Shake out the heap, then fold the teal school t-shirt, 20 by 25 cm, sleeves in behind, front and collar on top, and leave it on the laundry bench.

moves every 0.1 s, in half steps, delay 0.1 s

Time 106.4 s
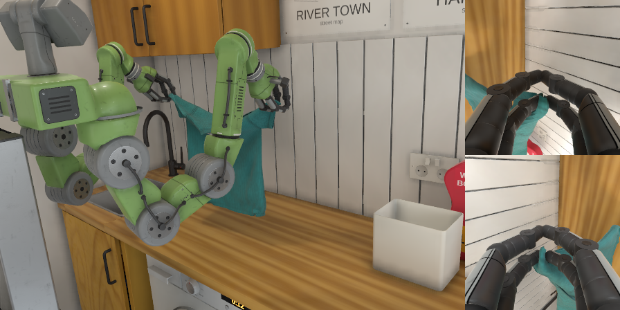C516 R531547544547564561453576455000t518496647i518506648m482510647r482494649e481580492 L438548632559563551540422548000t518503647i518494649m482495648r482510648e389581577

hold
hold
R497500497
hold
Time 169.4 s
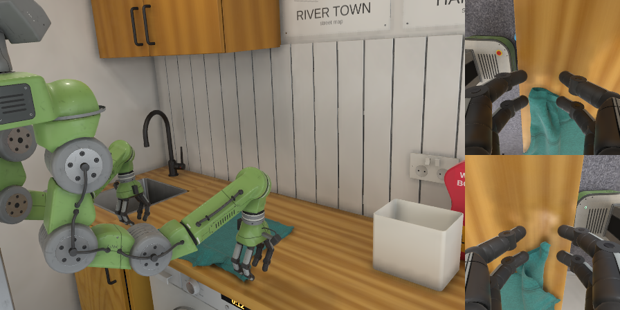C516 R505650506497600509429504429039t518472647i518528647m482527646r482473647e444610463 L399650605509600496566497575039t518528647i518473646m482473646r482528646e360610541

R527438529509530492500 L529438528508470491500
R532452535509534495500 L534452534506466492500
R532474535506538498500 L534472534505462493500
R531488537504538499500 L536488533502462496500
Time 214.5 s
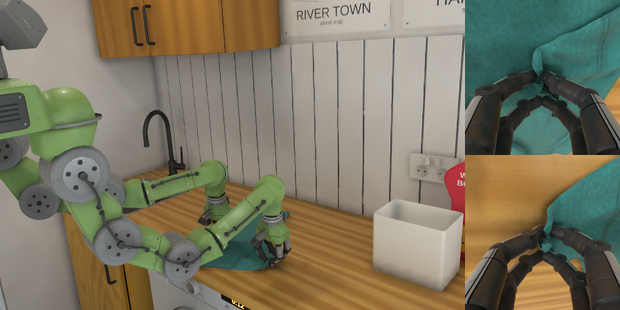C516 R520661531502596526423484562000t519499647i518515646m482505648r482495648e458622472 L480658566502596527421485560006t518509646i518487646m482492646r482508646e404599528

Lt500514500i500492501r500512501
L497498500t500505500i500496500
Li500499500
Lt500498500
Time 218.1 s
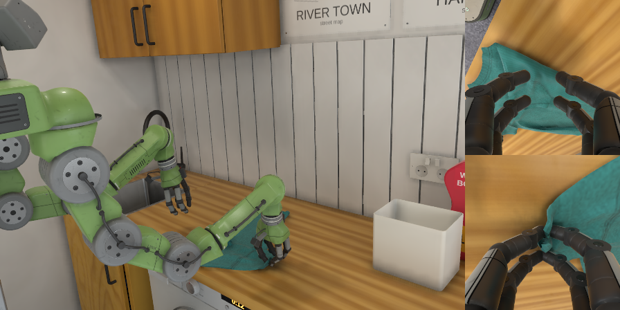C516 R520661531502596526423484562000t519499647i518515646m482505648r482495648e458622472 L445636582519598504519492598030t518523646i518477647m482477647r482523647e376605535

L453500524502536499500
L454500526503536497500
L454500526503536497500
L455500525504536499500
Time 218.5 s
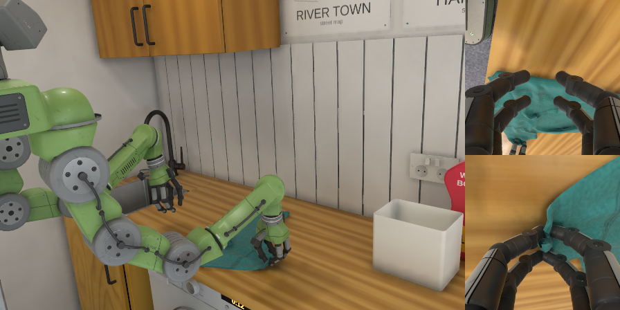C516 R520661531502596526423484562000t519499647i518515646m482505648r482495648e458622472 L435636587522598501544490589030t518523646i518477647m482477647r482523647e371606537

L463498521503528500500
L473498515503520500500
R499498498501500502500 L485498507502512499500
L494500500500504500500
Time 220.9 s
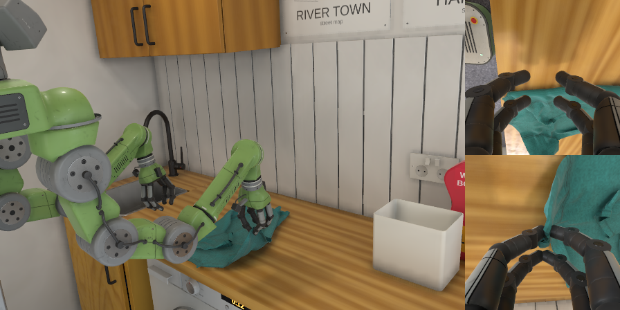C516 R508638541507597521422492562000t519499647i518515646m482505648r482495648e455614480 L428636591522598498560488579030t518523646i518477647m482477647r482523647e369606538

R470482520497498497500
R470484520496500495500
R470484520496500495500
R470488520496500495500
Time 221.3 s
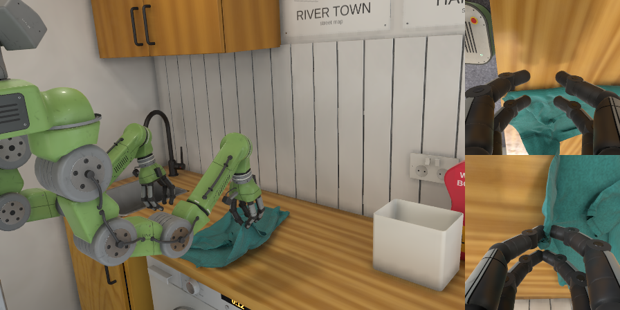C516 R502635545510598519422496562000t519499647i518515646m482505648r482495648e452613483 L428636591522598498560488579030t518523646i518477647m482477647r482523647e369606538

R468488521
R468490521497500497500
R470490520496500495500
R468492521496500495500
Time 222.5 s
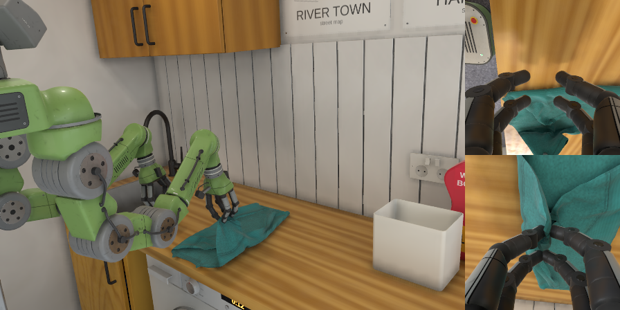C516 R484637559518598511422507562000t519499647i518515646m482505648r482495648e442611490 L428636591522598498560488579030t518523646i518477647m482477647r482523647e369607538

R474522516499500496500
R476522515497500497500
R476522515497500497500
R475524513497502497500
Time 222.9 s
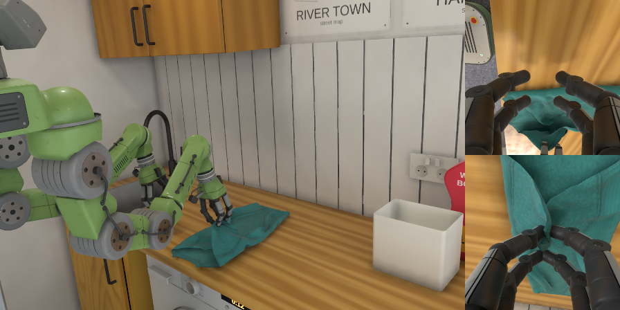C516 R479642563520597509422511562000t519499647i518515646m482505648r482495648e439613492 L428636591522598498560488579030t518523646i518477647m482477647r482523647e369607538

R476526512497502497500
R478528511497500497500
R481530508
R482532507499500498500
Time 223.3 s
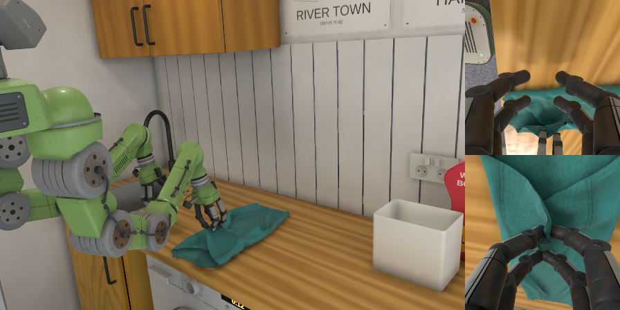C516 R475648565522597507423513562000t519499647i518515646m482505648r482495648e436616493 L428636591522598498560488579030t518523646i518477647m482477647r482523647e369607538

R482530507497500497500
R487524506
R491518502
R494508500502500499500
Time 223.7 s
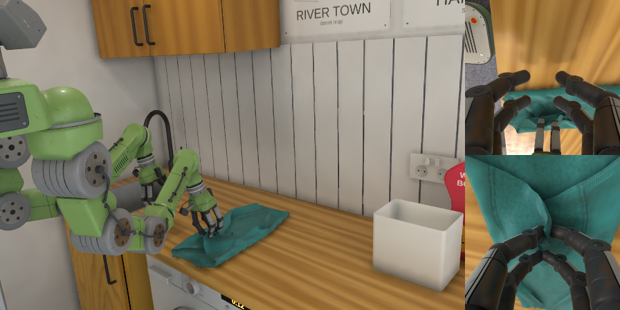C516 R472654567524597505423515562000t519499647i518515646m482505648r482495648e434617493 L428636591522598498560488579030t518523646i518477647m482477647r482523647e369607538

hold
hold
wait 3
R502498496
hold
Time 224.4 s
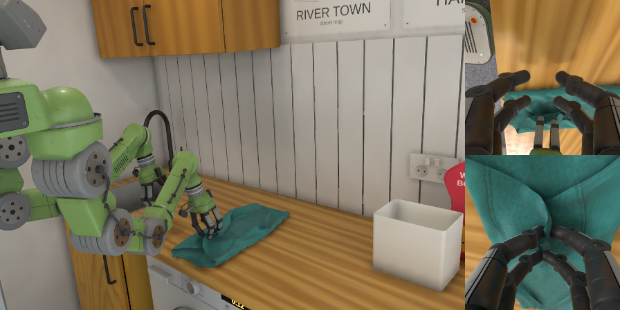C516 R472654567524597506423516562000t519499647i518515646m482505648r482495648e434618493 L428636591522598498560488579030t518523646i518477647m482477647r482523647e369607538

hold
hold
R499500498
R497504500499500498500
R494508500
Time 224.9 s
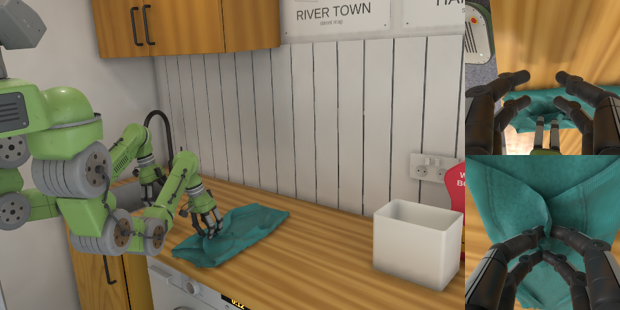C516 R472655567524597506423516562000t519499647i518515646m482505648r482495648e434618493 L428636591522598498560488579030t518523646i518477647m482477647r482523647e369607538

R494508500499500498500
R496508498
R499506498
hold
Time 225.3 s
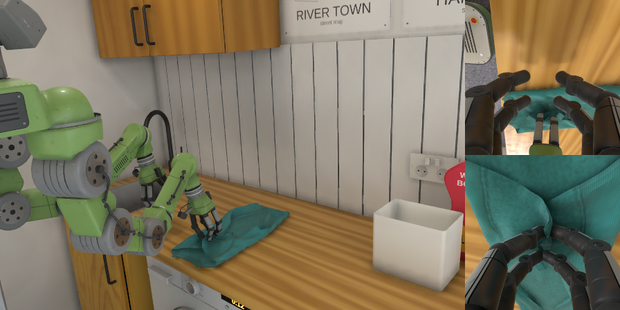C516 R471657567525597505423517562000t519499647i518515646m482505648r482495648e433618493 L428636591522598498560488579030t518523646i518477647m482477647r482523647e369607538

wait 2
Rt500510494i500484494m500483491r500517491
Rt500499497i500492497m500495495r500505495
Rt500486499i500502499m500509498r500490498
Rt500483500i500506500m500514499r500486499
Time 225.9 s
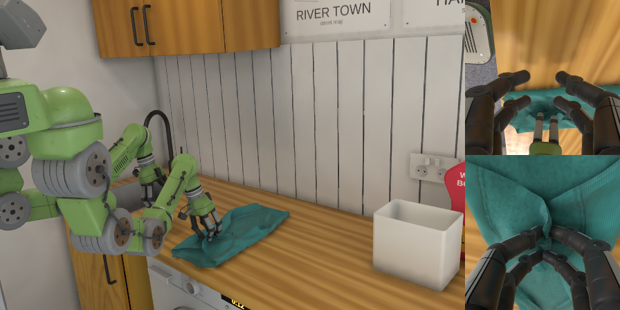C516 R471657567525597505423517562002t519494646i518512645m482507646r482493646e433618493 L428636591522598498560488579030t518523646i518477647m482477647r482523647e369607538

Rt500483500i500509501
Rt500492501i500506502m500509501
Rt500498500i500502501
hold
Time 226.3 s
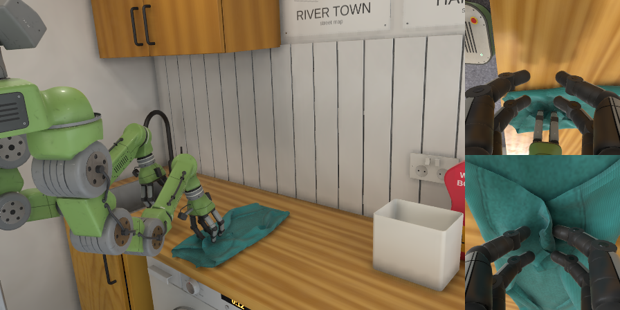C516 R471657567525597505423517562025t519480646i518520647m482519647r482480647e433618493 L428636591522598498560488579030t518523646i518477647m482477647r482523647e369607538

Rr500499500
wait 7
R494490500t500495500i500506500m500506500r500494500 Lt500506500i500494500m500494500r500506500
R491478502t500490500i500510500m500511500r500489500 Lt500508500i500492500m500492500r500508500
R493464504i500510500r500490500 Li500493500r500507500
R494454500498496501500 Lt500503500
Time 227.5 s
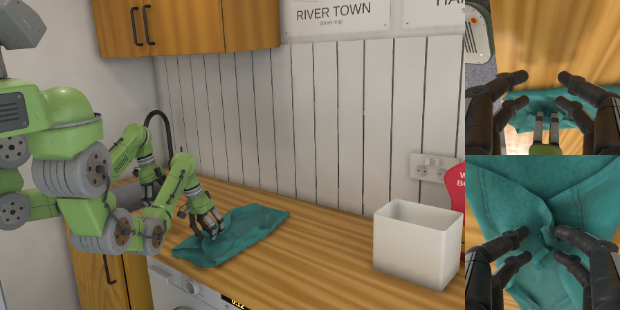C516 R470654568525597505423517562037t519473646i518526647m482526647r482474647e433617494 L428636591522598498560488579041t518529646i518472647m482472647r482528647e369607538

R497450497498490501500
R499452493500486503500
R502458487500478506500 L500500494
R504468481500470506500 L501500492
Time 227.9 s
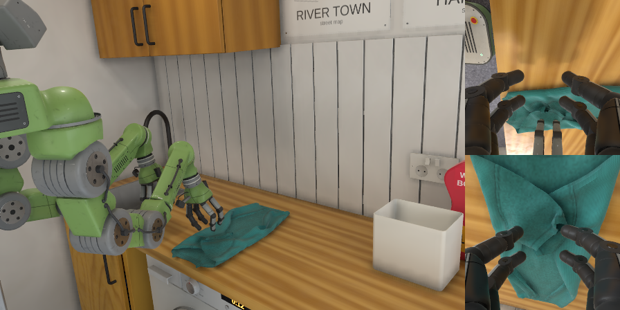C516 R470644567523597507418516556045t519470646i518531647m482530647r482469647e434613495 L428636591522598498560488579045t518531646i518469647m482469647r482531647e369607538

R508478469498466507500 L502500487
R510484465497466505500 L504502486498500501500
R510486463497466505500 L506504485
R510490463497464505500 L504504483497500500500
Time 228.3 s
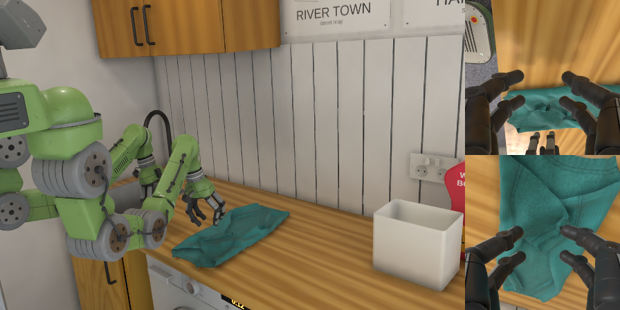C516 R471640562517598510407513534045t519470646i518531647m482530647r482469647e436612489 L429636589522598497560489579045t518531646i518469647m482469647r482531647e369607537

R512492461497464505500 L504504483
R512494461498464504500 L504502483497500500500
R512494461498466504500 L506502482
R513496463498466504500 L504504481498502501500
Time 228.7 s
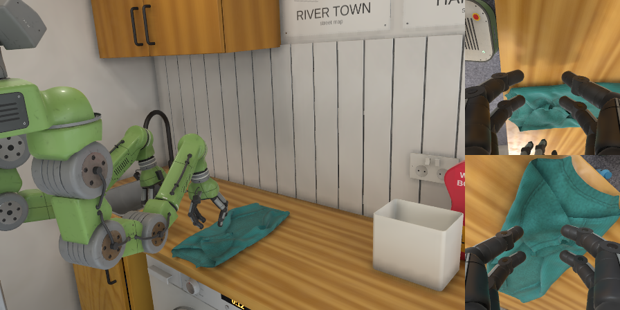C516 R474639554511599513401510508045t519470646i518531647m482530647r482469647e438612483 L430637586522598496560490579045t518531646i518469647m482469647r482531647e369607536

R510498465498464504500 L506504479498502501500
R508498467500464506500 L506504479
R508498467501464504500 L506504479497500500500
R508500467500464503500 L508504478496500501500
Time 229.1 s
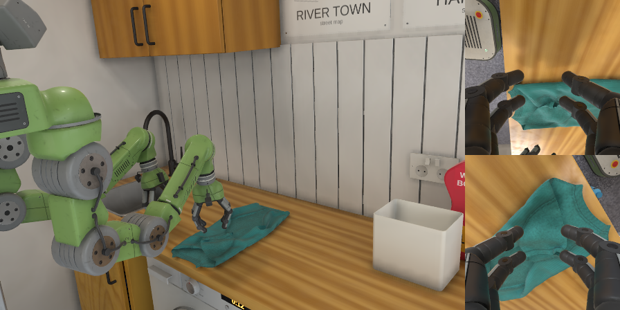C516 R476638548504599514402506482045t519470646i518531647m482530647r482469647e439611478 L432639582521598495561491579045t518531646i518469647m482469647r482531647e369608535

R507502468500464503500 L508506475
R505504469503466503500 L508506475498500501500
R505506469503466503500 L509506474498502501500
R507506471503466503500 L510506471497502503500
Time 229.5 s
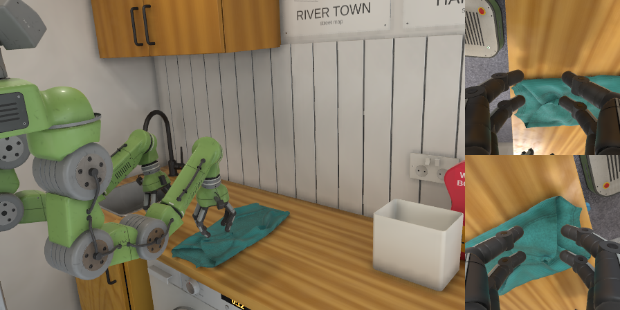C516 R477639541498599516409505458045t519470646i518531647m482530647r482469647e439610473 L434640577520598493561494579045t518531646i518469647m482469647r482531647e369608533

R507508471503464503500 L510508471
R505510469503464503500 L511508470496502501500
R505510469503464503500 L510508468
R505512472504466502500 L510508468497502503500
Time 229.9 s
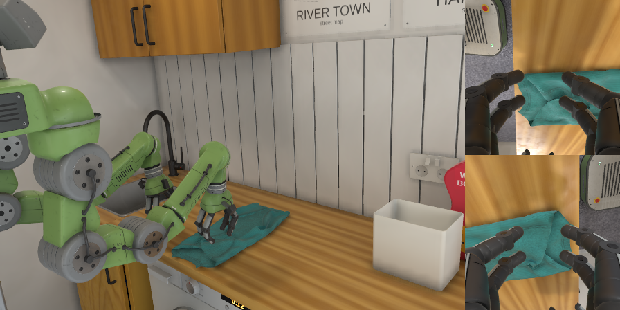C516 R479641535492598516423504436045t519470646i518531647m482530647r482469647e439609469 L436642571519598490562496578045t518531646i518469647m482469647r482531647e369608531

R502510477504472502500 L509506474
R501506483503480500500 L507504481
R501504492 L502502487499500498500
R499502496500496500500 L499500496
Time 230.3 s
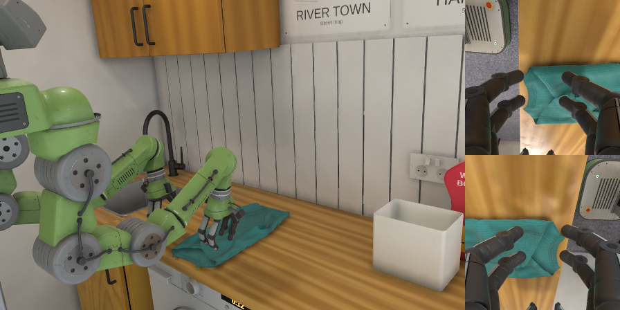C516 R480643531487598517436505423045t519470646i518531647m482530647r482469647e439609467 L438643567517598489563498578045t518531646i518469647m482469647r482531647e370609529

hold
hold
hold
hold
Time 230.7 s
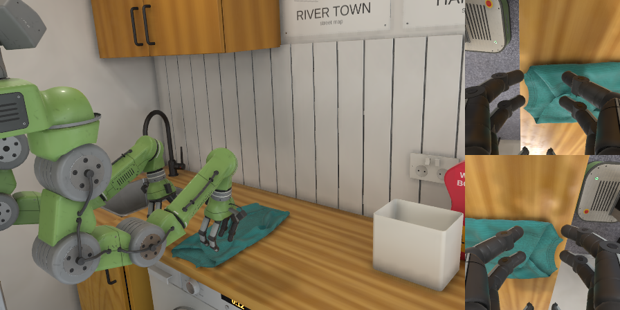C516 R480643531487598517437505423045t519470646i518531647m482530647r482469647e439609467 L438643567518598488563498578045t518531646i518469647m482469647r482531647e369609530

hold
R497500500 L500498497
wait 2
Re500484500
R499498498
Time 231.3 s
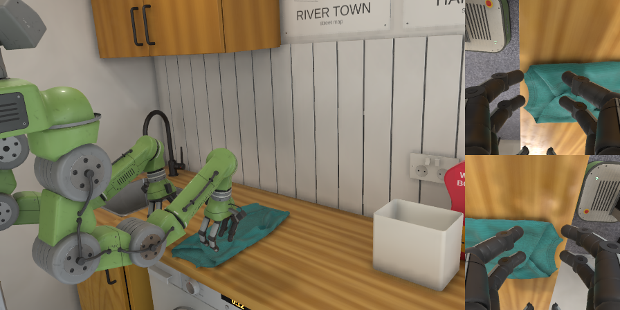C516 R480643531487598517437505423045t519470646i518531647m482530647r482469647e439609467 L438643566518598488563498578045t518531646i518469647m482469647r482531647e370609530

R494498502 L500500494501500502500
R487502506496500498500 L504502489501500504500
R479508512495500497500 L511506483502500506500
R471512519493500495500 L519512476504500507500
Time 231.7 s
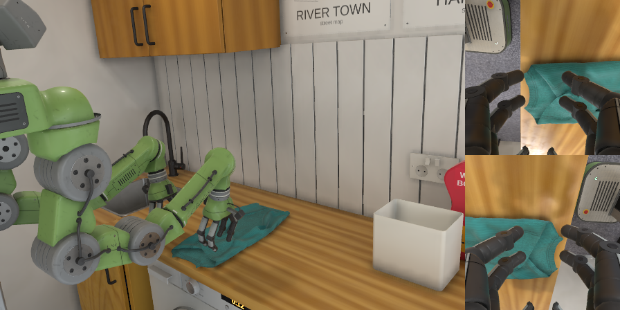C516 R477644533488598515437504422045t519470646i518531647m482530647r482469647e438608468 L440644565515598489563499578045t518531646i518469647m482469647r482531647e371608529

R466518521492500496500 L521518472504500507500
R466522521492498496500 L520522470504500507500
R470526517493498495500 L516526473504500507500
R476532515495500497500 L515534477502498506500
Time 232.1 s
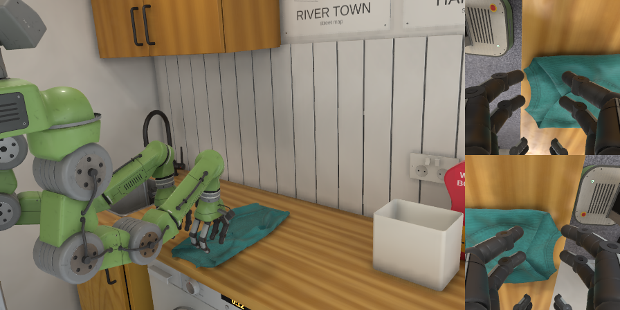C516 R471649537491599509438501422045t519470646i518531647m482530647r482469647e436610470 L444649559509599492563501578045t518531646i518469647m482469647r482531647e374609528

R484536509496500498500 L510536487503498503500
R491540505 L504540492
R496538501 L500538497
R497530497 L499530498
